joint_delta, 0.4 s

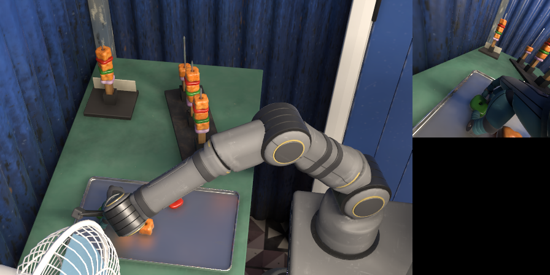R joints -19 36 4 86 -52 64 146, 579 66 782, 41 0 -91, 1 -100 0, 19, tips 14 16 90, 14 59 91, 6 37 62. Torso joints 369. Base. Camera 260 753 1814, 10 -67 -74, -99 -14 0

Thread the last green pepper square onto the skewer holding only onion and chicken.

R504477500498511518483484t500504500i501495499m500500495 B500500500
